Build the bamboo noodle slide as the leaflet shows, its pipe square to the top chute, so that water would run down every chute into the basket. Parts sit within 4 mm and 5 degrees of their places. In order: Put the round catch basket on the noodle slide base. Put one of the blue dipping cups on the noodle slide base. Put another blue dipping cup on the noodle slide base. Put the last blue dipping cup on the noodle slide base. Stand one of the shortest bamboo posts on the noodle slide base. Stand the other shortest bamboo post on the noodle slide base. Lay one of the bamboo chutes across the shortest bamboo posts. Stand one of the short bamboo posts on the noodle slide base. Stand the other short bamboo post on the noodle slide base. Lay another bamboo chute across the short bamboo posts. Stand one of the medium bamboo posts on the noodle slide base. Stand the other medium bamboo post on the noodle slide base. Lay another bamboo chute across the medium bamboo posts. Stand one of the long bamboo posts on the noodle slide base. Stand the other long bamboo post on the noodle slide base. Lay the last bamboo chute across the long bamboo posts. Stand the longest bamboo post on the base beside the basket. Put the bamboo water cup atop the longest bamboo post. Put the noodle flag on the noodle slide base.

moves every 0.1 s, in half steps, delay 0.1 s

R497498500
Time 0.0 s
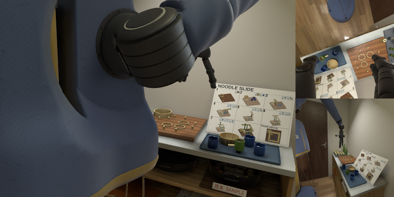C514 R558548554500600500432500574152t500408677i515590678m485590678e601430457

B501502504
B504508514
B508516527
B512524540
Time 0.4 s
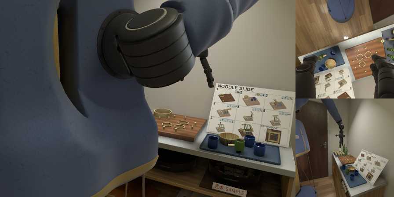C514 R552548561499600500429499571152t500408677i515590678m485590678e599431467

B514530551
B517536561
B519541569
B520543573
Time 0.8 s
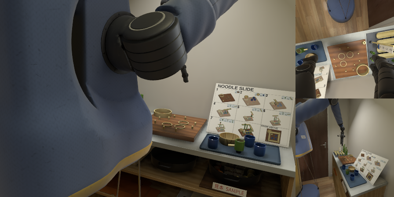C514 R519548593500600500418500557152t500408677i515590678m485590678e582430508

B520544576
B520544576
B519543573
B518539566
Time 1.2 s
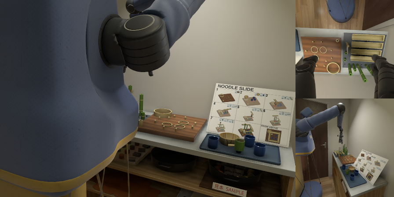C514 R472548623500600499407500538152t500408677i515590678m485590678e552430553

B516535559
B513528548
B510521536
B506513522
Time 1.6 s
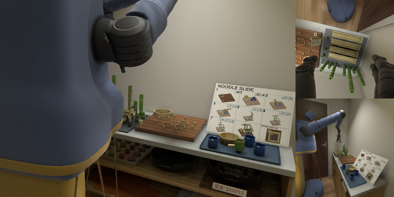C514 R436548637500600499403501524152t500408677i515590678m485590678e527430580

hold
hold
hold
hold
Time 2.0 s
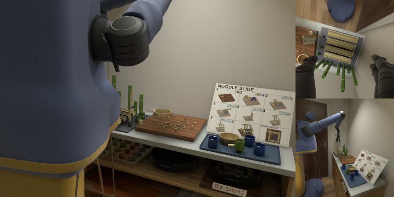C514 R434548637500600500402500522152t500408677i515590678m485590678e524430582

hold
hold
hold
hold
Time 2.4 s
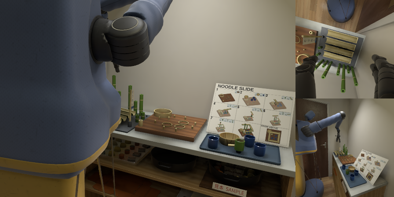C514 R433548637500600500402500522152t500408677i515590678m485590678e524430582

hold
hold
R496500499
Re499500507
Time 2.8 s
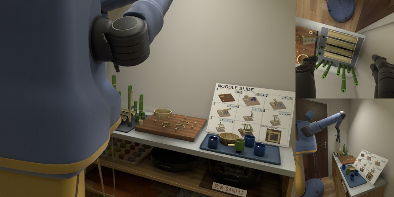C514 R434548637500600500402500522152t500408677i515590678m485590678e524430582

Re499496510
Re500494511
Re501494513
Re501492513
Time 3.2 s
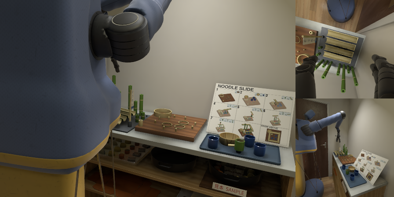C514 R433548637500600500402500522152t500408677i515590678m485590678e524428584

R499500499e500490514
Re500490514
Re501488516
Re500488517
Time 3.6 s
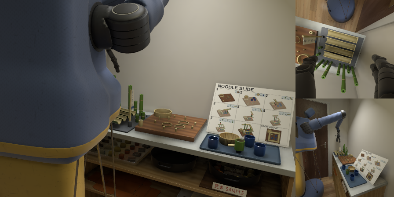C514 R434548637500600500402500522152t500408677i515590678m485590678e524425586

Re500488517
Re499488516
Re500488514
Re500488514
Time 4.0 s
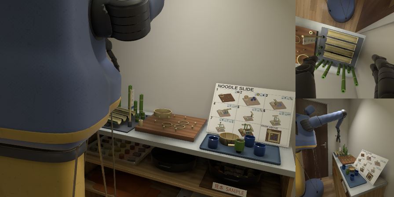C514 R433549637500600499402500522152t500408677i515590678m485590678e523421589

Re499488516
Re499488516
Re497488514
Re497490511
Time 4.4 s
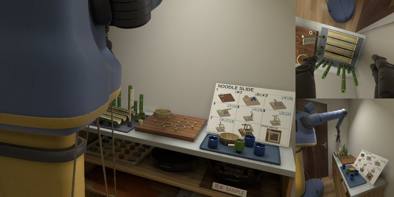C514 R433549637500600499402500522152t500408677i515590678m485590678e523418592

R497496497e499494510
Re500496508
hold
Re499498504
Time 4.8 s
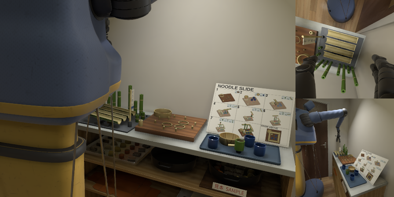C514 R433548637500600500402500522152t500408677i515590678m485590678e523416594

hold
hold
hold
hold
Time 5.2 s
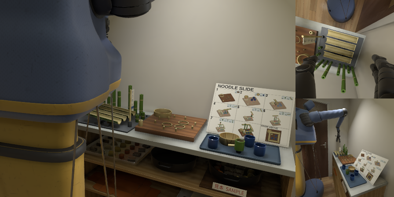C514 R433549637500600500402500522152t500408677i515590678m485590678e523415594

R499478499
R504466496t500504500i500496500m500496500
R535478481500504500500t500512500i500488500m500488500
R569500467500508500500e568500477
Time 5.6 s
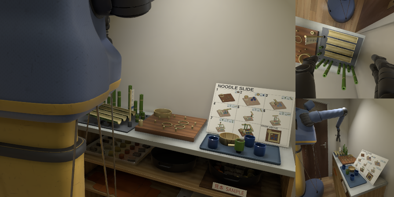C514 R437545636500600500403500523148t500414677i515585679m485585679e527413591

R592518459500510500500t500510499i500489499m500489499e585508471
R596528457500510500500t500507499i500489499m500489499e586516470
R596532457499510499500t500506500i500489500m500489500e586522467
R595530459499508499500t500506500i500495500m500495500e585522463
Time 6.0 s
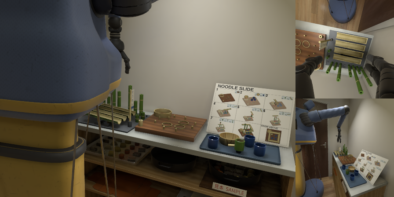C514 R457550627500600500405500530122t500425676i515570678m485570678e545415584

R593530457499508499500t500507500i500496500m500496500e585522460
R593530457500510500500t500499500i500496500m500496500e583522456
R593530457500510500500t500509502i500487501m500487501e582522452
R595530459499510499500t500503500i500500501m500499500e578522450
